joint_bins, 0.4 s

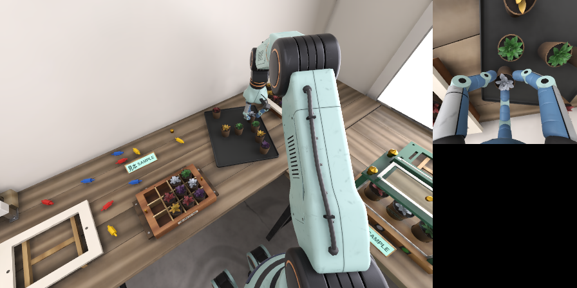R joints 29 44 70 6 57 -80, 520 -303 47, 0 0 -100, 67 74 0, 32, tips 0 -25 146, 21 12 146, -20 12 146. Torso joints 236. Base. Camera 39 170 657, 53 -33 -78, -52 -85 0

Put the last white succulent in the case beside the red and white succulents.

129 113 124 127 146 129 32 128 128 128 128 128 128 128 128 128 128 128 128 128
